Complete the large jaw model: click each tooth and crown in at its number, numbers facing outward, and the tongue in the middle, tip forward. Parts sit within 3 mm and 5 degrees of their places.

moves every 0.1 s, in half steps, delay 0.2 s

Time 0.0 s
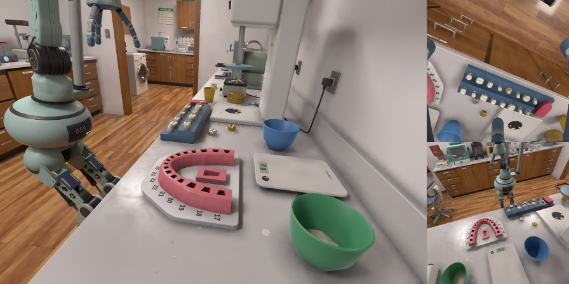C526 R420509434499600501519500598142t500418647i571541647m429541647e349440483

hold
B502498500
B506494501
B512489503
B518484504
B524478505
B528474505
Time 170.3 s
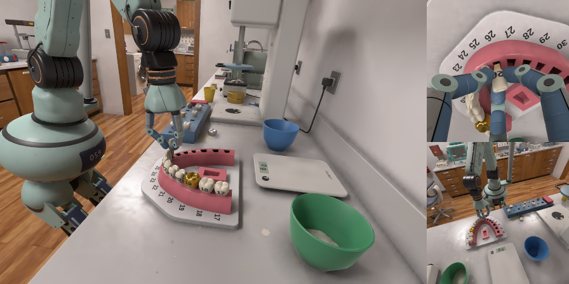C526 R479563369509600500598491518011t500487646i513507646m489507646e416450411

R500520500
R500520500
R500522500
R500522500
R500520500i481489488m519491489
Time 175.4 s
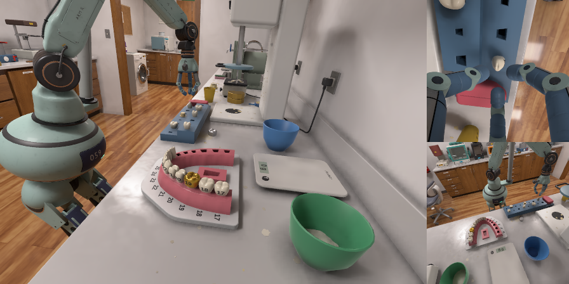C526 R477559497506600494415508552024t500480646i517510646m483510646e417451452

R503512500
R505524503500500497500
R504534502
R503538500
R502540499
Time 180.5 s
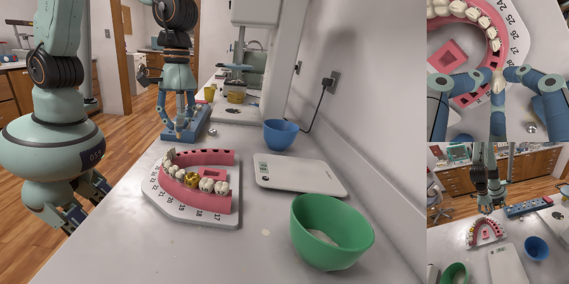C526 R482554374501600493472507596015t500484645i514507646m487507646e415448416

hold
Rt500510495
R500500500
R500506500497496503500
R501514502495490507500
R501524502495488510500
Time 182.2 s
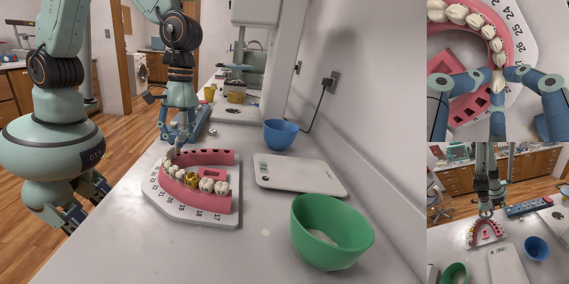C526 R483563373497599489466509593016t500484646i514507646m486507646e421451414

R500518500
R498520501
R500522500
R500520500
R500516500t500511495m512493494
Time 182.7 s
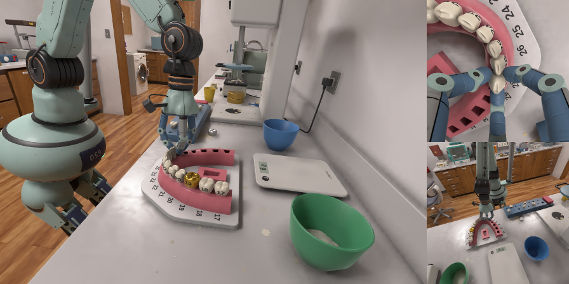C526 R483568373496599489466509594016t500484646i514507646m486507646e423453413

Rt500513494i484491491m514492493
R500506500t500514493i483490490m516491491
R500500500t500515493i482489489
R500494500
R500492500
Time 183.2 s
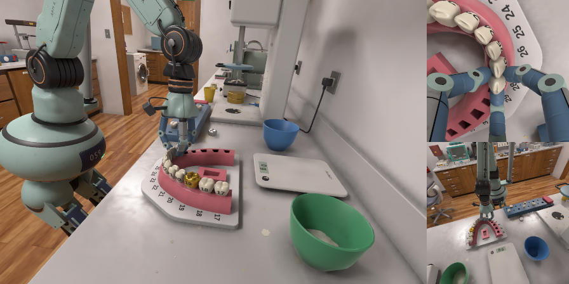C526 R483569373497599489466510594015t500484645i514507646m487507645e424453413

R500492500t500514493i484490490m515492491
Rt500515492i482489489m517490490
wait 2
R500494500t500508497i491494495m509495496
R500496500t500499500i500500499m501500500
Rt500498500i502501500m498501500
Rt500498499
hold
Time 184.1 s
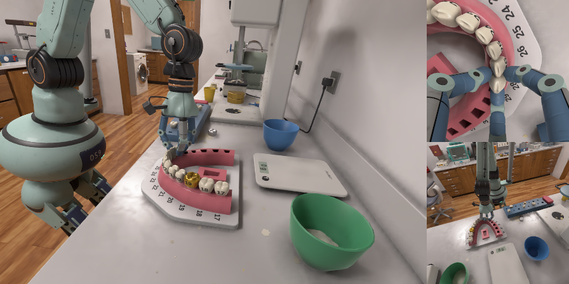C526 R483568373496599489466509594017t500483646i514508647m486508647e423453413

Rt500499500
Rt500501500
R500492500
R500480500t500501500
R500470500
R500462506t500499501i501501500m499500500
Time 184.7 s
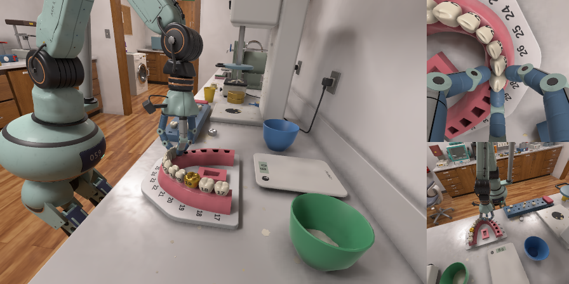C526 R483567373496599489466509594020t500482645i516509646m484509646e423453413

R500454524501494502500t500498501i502501500m498501500
R501452547503488500500t500498501m498502500
R505466575504482502500t500498500i502501500
R506482598504476502500t500498500
R507494615506472500500
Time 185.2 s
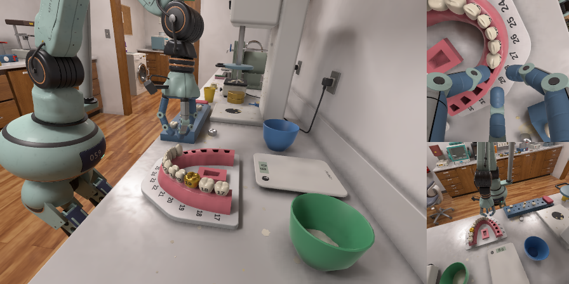C526 R483558377497599489463509593022t500481646i517510646m483509646e417449417

R508498628507468502500
R508500634507466502500
R506502635508466501500
R507500637508468501500
R508502634507468499500
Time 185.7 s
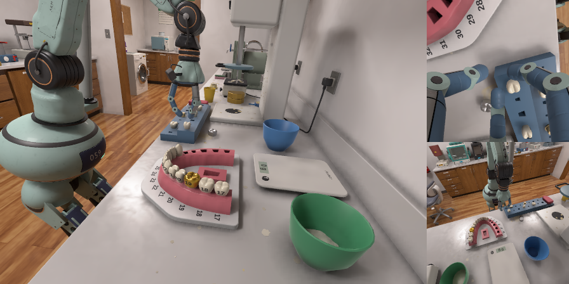C526 R485554410498600493439505579026t500479646i518510646m482510646e413446426

R507508624507468499500
R506512611507472499500
R505520585506480500500
R506524561506486500500
R503518531504492499500
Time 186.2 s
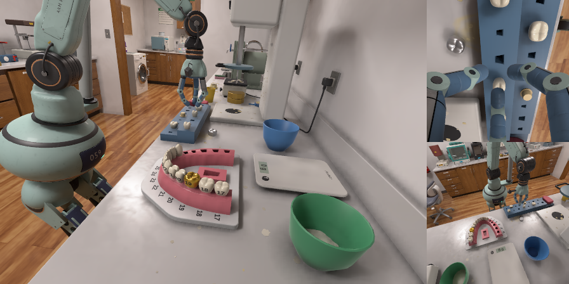C526 R487555441499600497420502560026t500479646i518510646m482510646e414446433

hold
hold
R500500500
R501502502
R501510502
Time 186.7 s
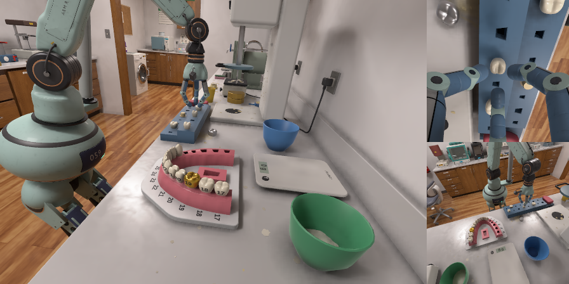C526 R487559452500600499415501553026t500479646i518510646m482510646e417448435

R502520499
R502528499501500502500
R500532500
R500528500
R500520500
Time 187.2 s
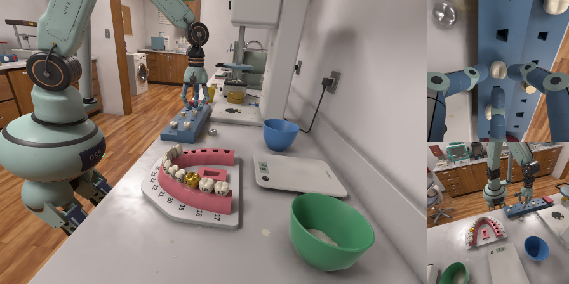C526 R488562452500600500415500553026t500479646i518510646m482510646e419449436

R500512500
R500508500
hold
R500502500
Rt500504500i496498500m504498500
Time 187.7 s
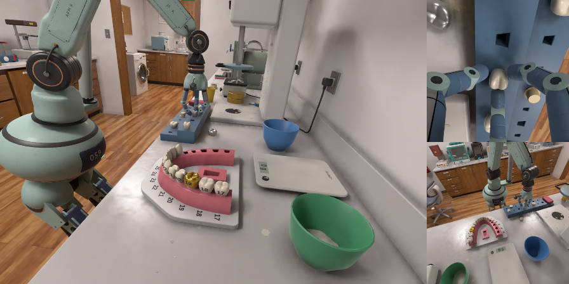C526 R488567452499600500415499553026t500479646i518510646m482510646e422450436

hold
Rt500504500i496498500
Rt500504500i499500500m499500500
Rt500502499i495497498m504498498
Rt500508496i488493494m512493494
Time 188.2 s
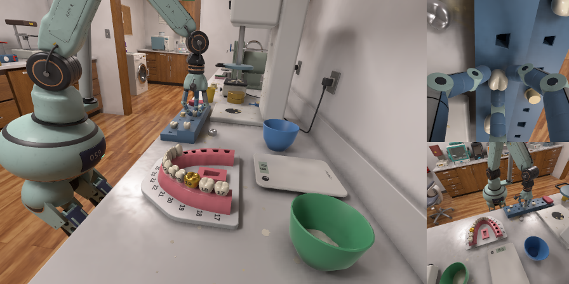C526 R488568452499600500415500553020t500482646i516509647m484509647e422450436

Rt500513493i481488488m520489489
Rt500515492i480488487m520489488
hold
hold
R500486500
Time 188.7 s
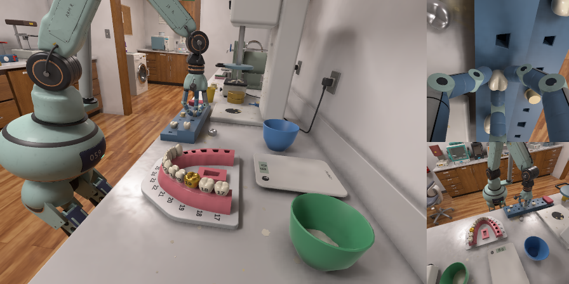C526 R488568452499600500415500553017t500484646i514508646m486508646e422450436

R498470501
R498454501
R500442497
R500438479500508500500
R500444455500516500500
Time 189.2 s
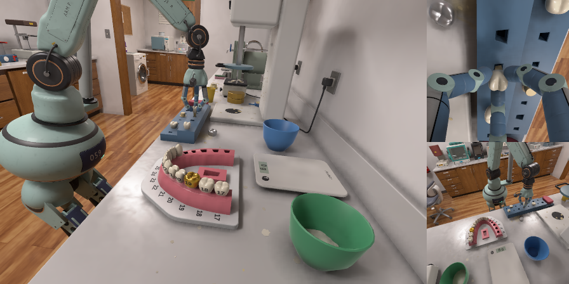C526 R488562452500600500415500553016t500484646i514508646m486508646e418449436

R500460426500526500500
R501478404498534501500
R502492387498540501500
R502498377498544501500
R501500372498546501500
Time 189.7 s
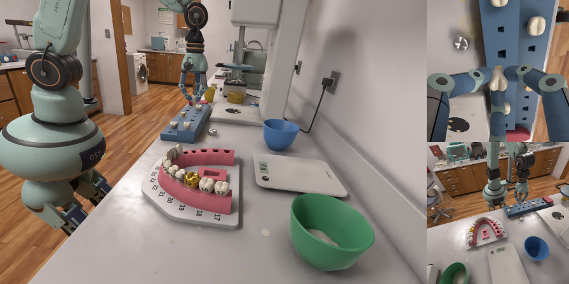C526 R488550440500600500424500565016t500484646i514508646m486508646e411445431

R501502370498548501500
R501502370498548501500
R501502370497546500500
R501506380497542500500
R500512394498538501500
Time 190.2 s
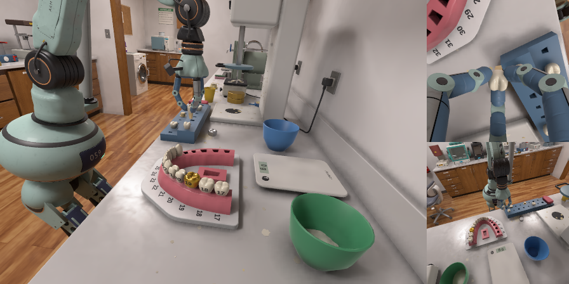C526 R488549403499600501461499592016t500484646i514508646m486508646e414446423

R502520416498530501500
R501524441497522500500
R501516470
R501508492499504498500
R500502500
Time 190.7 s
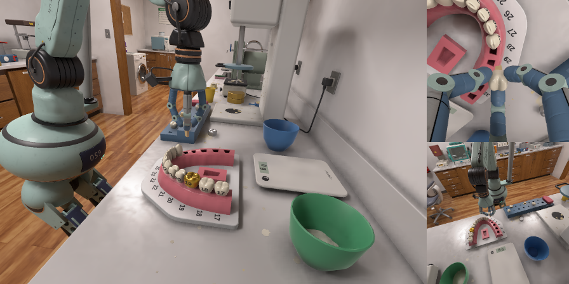C526 R488553377499600501492499600016t500484646i514508646m486508646e420451414

Ri480490488m518489489
R500500500498500501500
R500508500498502504500
R500520500497504505500
R497530500497502505500
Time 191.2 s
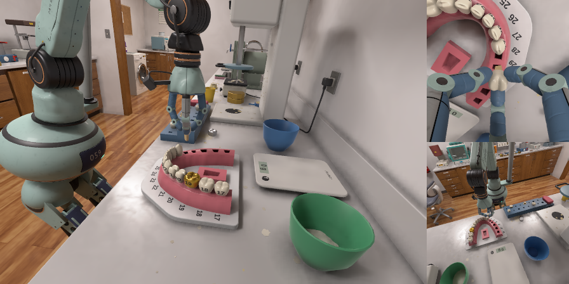C526 R488554376499600500493500600016t500484646i514508646m486508646e420451413

R498532501
R500524500
R500516500
R500510500
hold
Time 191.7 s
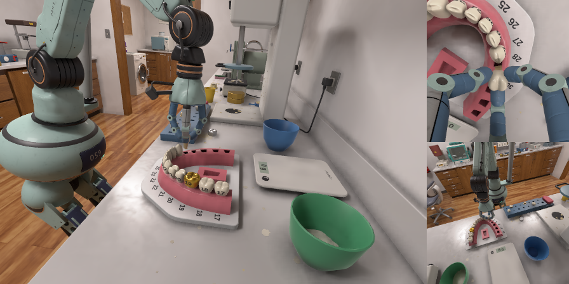C526 R487560376495600498495501600016t500484646i514508646m486508646e424454412

hold
hold
R500506500
R500512500499500498500
R500518500
R500520500
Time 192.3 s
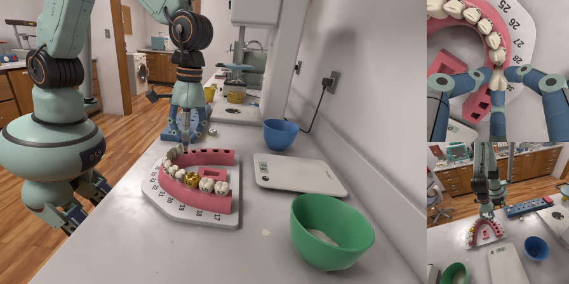C526 R487562376496600498495501600016t500484646i514508646m486508646e424454412

R500520500
R500520500
R500522500
R500520500
R500516500
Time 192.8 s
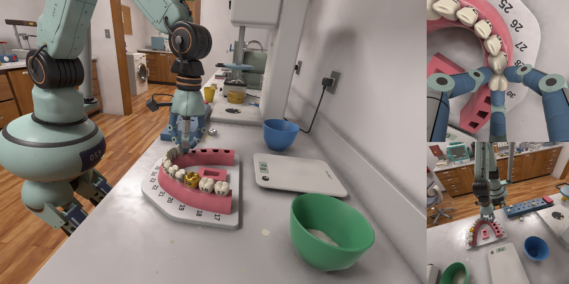C526 R487567376496600498495502600016t500484646i514508646m486508646e426455411

hold
R500506500m517490490
R500500500
R500496500
R500492500
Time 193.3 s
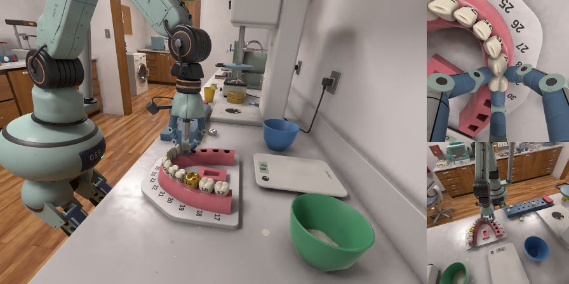C526 R487568376496600498495502600016t500484645i514508646m486508645e426456411

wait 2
Rt500511495i485491492m514492493
R500496500t500504499i495497498m505497498
Rt500499500i501500500m499500500
Rt500497500i502501500m498501500
Rt500498499
R500500500
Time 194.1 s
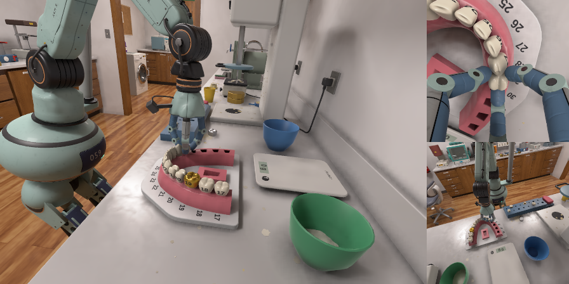C526 R487568376496600498495502600019t500483646i515509647m485509646e426455411

R500500500
R500492500
R500480500
R500470500i501501499
R500462503500498500500t500498501i502501500m498501500
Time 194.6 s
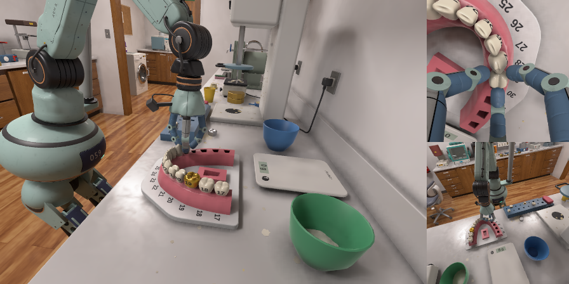C526 R487567376496600498495502600022t500481645i517510647m484509646e426455411

R499456517500488500500
R496456538501476502500t500498501
R492468568503456500500
R489484591503440500500m499501500
R490494604504434499500
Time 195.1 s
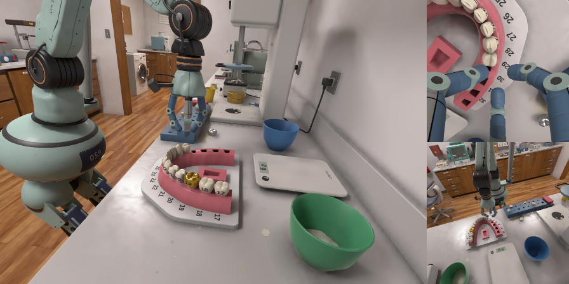C526 R487556382496600498482502598026t500479646i518511646m482510646e421451415

R490498604504434499500
R490504604503432497500
R490510599503436497500
R492520576503450500500
R496524551503466500500
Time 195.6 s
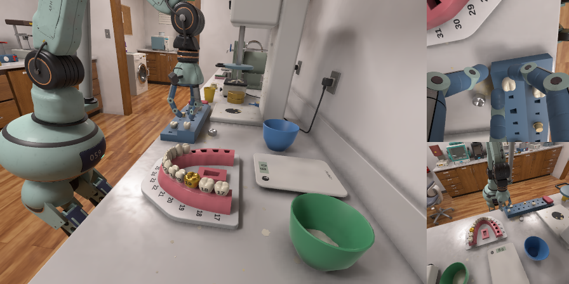C526 R484555409499600499428501569027t500479647i518511646m481511646e413446424

R500516524503484500500
R499506508
hold
R499500498500500500500
hold
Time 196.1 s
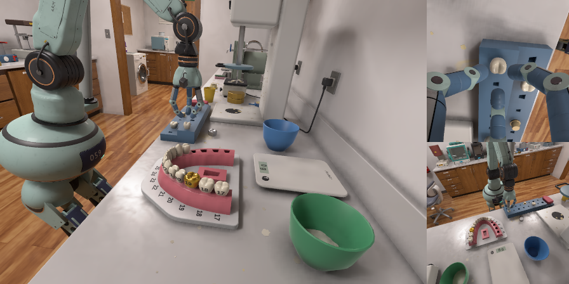C526 R484559419499600500415500552027t500479647i518511646m481511646e413446427

R502502499
R503510500
R501520502
R501528502
R500532500
R500528500
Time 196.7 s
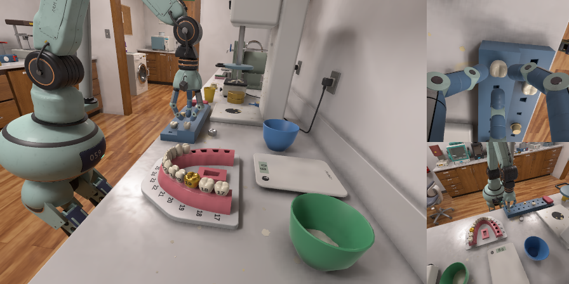C526 R484561419499600500415500552027t500479647i518511646m481511646e414446427

R500520500
R500512500
R500508500
hold
hold
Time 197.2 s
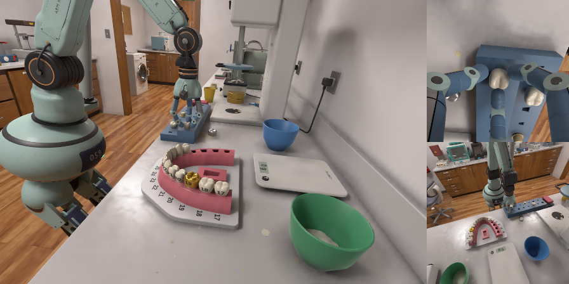C526 R484567419499600500415499552027t500479647i518511646m481511646e418448426

R500500500t500505500i496497500m503498500
hold
Rt500505500i496497500m504498500
Rt500501500i500500499m501499500
Rt500506497i492495496m507496497
Rt500512494i484491491m514492492
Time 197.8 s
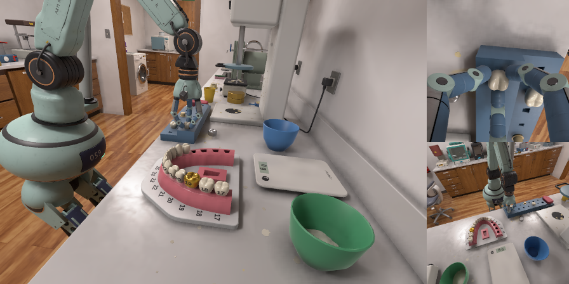C526 R484568419499600500415500552021t500483647i516509647m483510646e418448426

hold
Rt500510495
Ri486492493
hold
hold
R500486500
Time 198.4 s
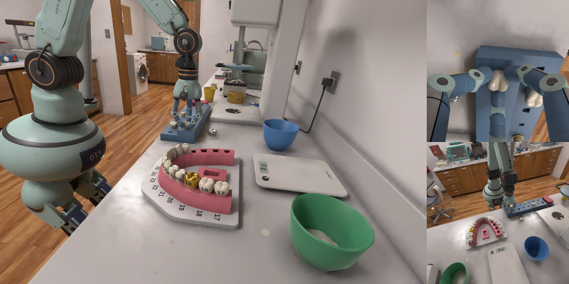C526 R484568419499600500415500552018t500484646i515508646m484509646e418448426

R500470500
R500454500
R500444497500502500500
R504438478500518500500
R511442451500538500500
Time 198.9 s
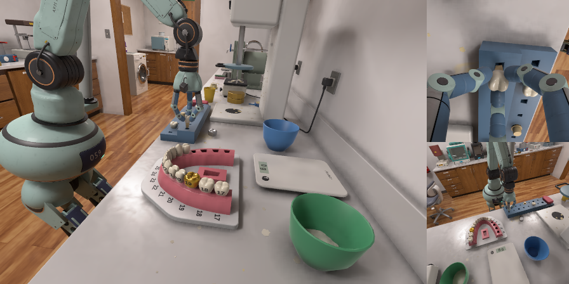C526 R484560419500600500415500553018t500484646i515508646m484509646e415447427

R520462414501566502500t500511494i484491491m516492491
R527482381501592502500t500513494i482490490m518491490
R531498367500602500500t500514493i480489488m519490489
R529508372498600501500
R523518398498580501500
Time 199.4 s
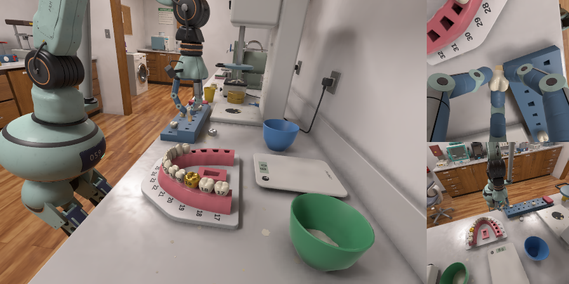C526 R488550401499600501448499586018t500485646i515508646m484509646e414447423

R516524433497552500500
R508518467497526500500
Rt500512495i484491491m517491491
Rt500509496i486493493m514493493
hold
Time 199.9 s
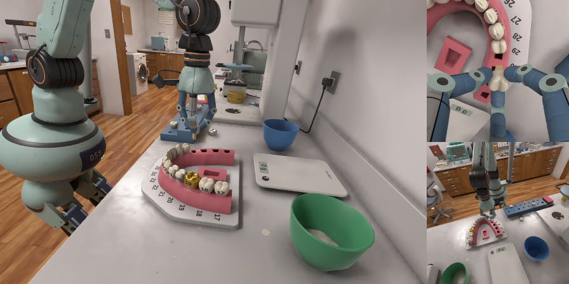C526 R493554378499600501508500600018t500485646i514508646m484509646e423453413

hold
R498510501499500498500
R496520501497502497500
R497528500
R500532500499500498500
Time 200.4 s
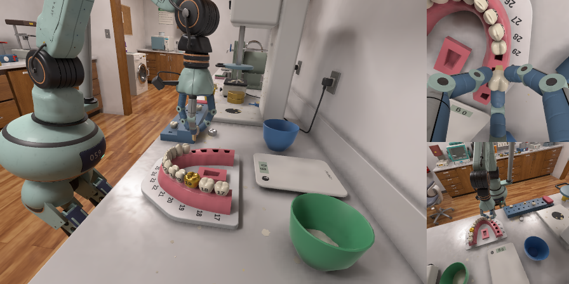C526 R493555378499600500508501600018t500484646i515508646m484509646e423453413

R500526500
R500518500
R500508500
hold
R500500500
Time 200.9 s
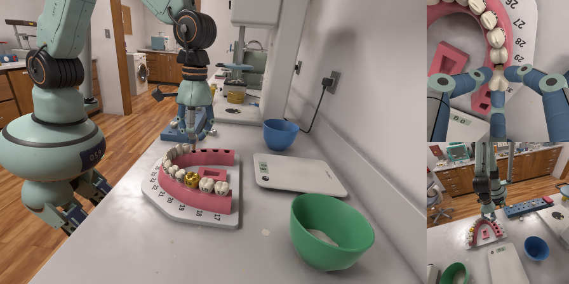C526 R492562378500600499509501600018t500484646i515508646m484509646e425454413

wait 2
R500506500
R500514500
R500518500
R500520500
R500522500
R500522500
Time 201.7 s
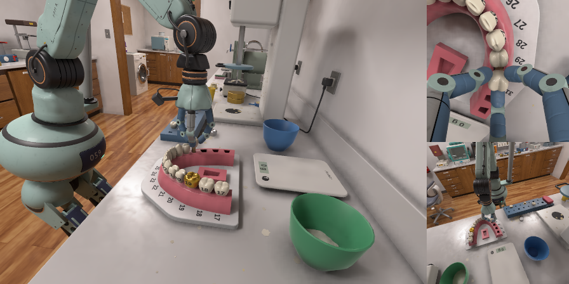C526 R492564378500600499509501600018t500484646i515508646m484509646e426455412

R500522500
R500520500
R500518500t500511495i484492492m516492492
Rt500512494i483491490m517491490
R500502500t500513493i481490489m519490489
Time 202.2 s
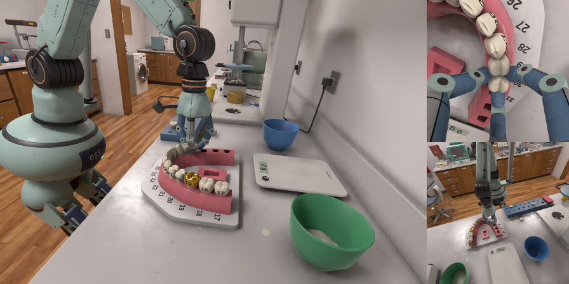C526 R492568378501600499509501600017t500485646i514508646m484509645e428456411

R500496500
R500492500
R500488500t500508496i487493493m513494493
hold
R500496500
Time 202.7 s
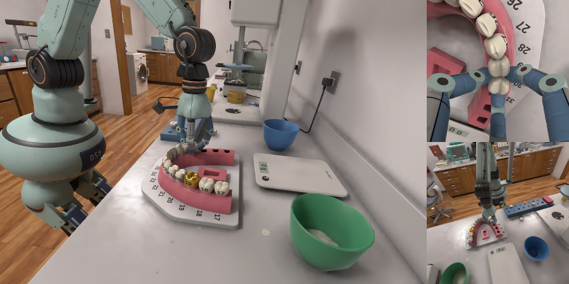C526 R492568378500600499509501600016t500485645i514508646m485509645e427456411

hold
hold
R500496500
R500494500
hold
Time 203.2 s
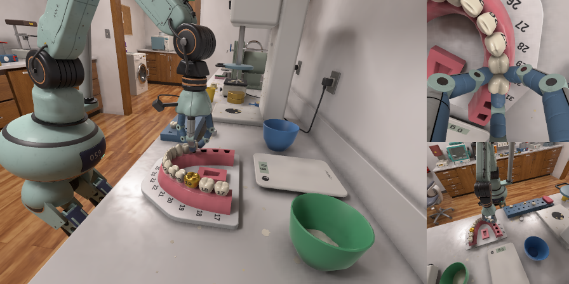C526 R492567378500600499509501600017t500485645i514508646m485509645e427456412

R500498500
hold
hold
R500494500
R500486500
R499474498
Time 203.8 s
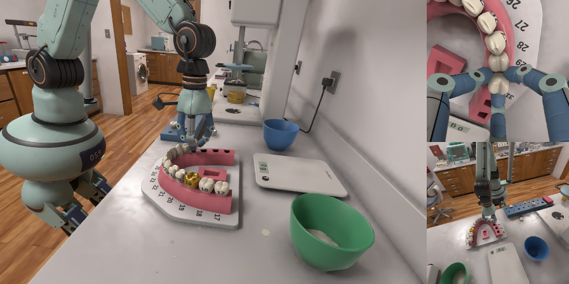C526 R492566378500600499509501600017t500485645i514508646m485509645e427456412

R500462500
R500456500
R500460500
R500472500
R500482500
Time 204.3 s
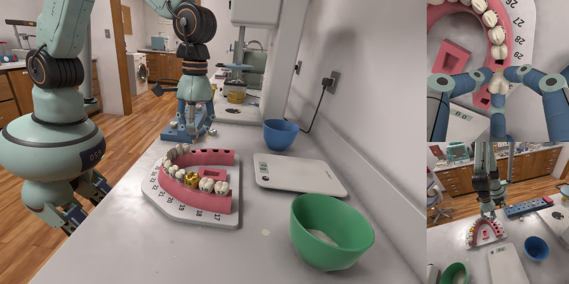C526 R492557378501600499509501600017t500485645i514508646m485509645e424453413

R500490500
hold
hold
hold
R500512500497500503500
R503524500495500504500
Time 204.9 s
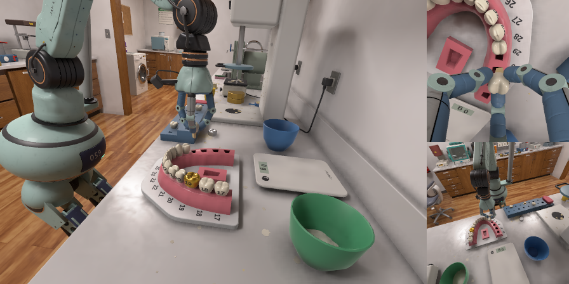C526 R492554378500600499509501600017t500485645i514508646m485509645e422452414

R503534500497500503500
R500536500498500501500
R497530500
R500520500
R500510500
